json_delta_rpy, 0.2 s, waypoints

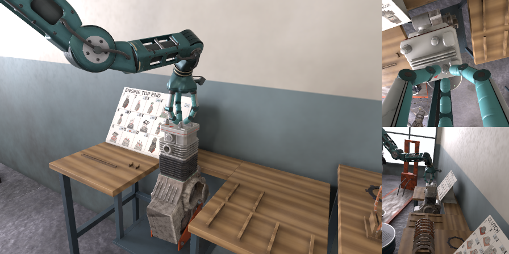R 599 167 255, 0 -1 -100, -23 -97 1, 19, tips 0 -18 153, 16 9 152, -16 9 152. Base. Camera 269 -526 485, 45 84 -32, 89 -46 4

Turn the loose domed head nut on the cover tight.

{"arm": {"position": {"x": 0.1, "y": 0.1, "z": -9.1}, "rotation": {"roll": 0.1, "pitch": -0.1, "yaw": 1.3}, "grip": 0.14, "thumb": {"thumb_x": 0.0, "thumb_y": -0.3, "thumb_z": 0.1}, "index": {"index_x": 0.8, "index_y": -0.1, "index_z": 0.2}, "middle": {"middle_x": -0.5, "middle_y": 0.3, "middle_z": 0.2}}, "base": {"forward": 0.1, "left": 0.0, "turn_left": 0.0}}
